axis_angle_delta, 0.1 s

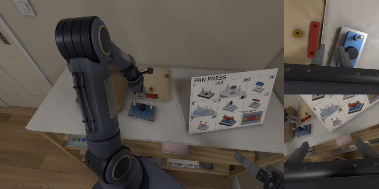R 306 -149 255, 52 56 -64, 42 -82 -38, 110. L 421 336 92, 22 -31 -92, -82 -58 1, 31. Base. Head 38 51. Camera 31 47 686, 50 39 -78, 62 -79 0

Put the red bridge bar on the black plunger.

right position: 0.0 0.0 0.0
left position: 3.5 1.8 -2.3; rotation: 0.32 -0.01 -0.95 2.1
base: 0.0 0.0 0.0
head: -0.2 0.0
